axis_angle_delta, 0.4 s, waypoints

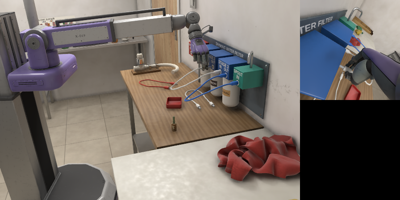R 825 -7 992, 7 2 -100, 19 -98 0, 10, tips 14 35 121, 23 60 122, 5 61 122, -8 29 63, -17 31 56. Base. Camera 682 -1296 1415, -9 91 -41, 100 7 -6

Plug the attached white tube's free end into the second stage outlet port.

position: 0.6 0.3 0.1; rotation: -0.05 -0.44 0.90 1.1; gripper: 0.0; thumb: 0.2 1.8 -0.7; index: -0.1 -1.0 -0.3; middle: 0.0 -1.0 -0.4; ring: 0.0 0.0 0.0; little: 0.1 0.0 0.1
base: 0.0 0.0 0.0
